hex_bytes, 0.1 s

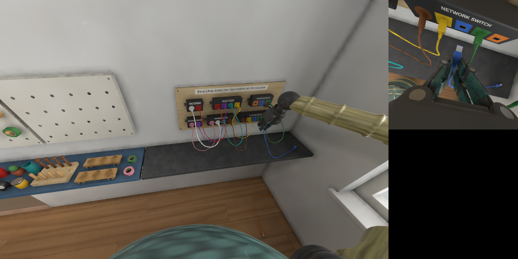R 422 502 623, -5 93 36, 99 0 14, 14. Base. Camera 1433, 0 65 76, 100 0 0

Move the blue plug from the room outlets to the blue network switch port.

85A7FD835800800800FFF800800800
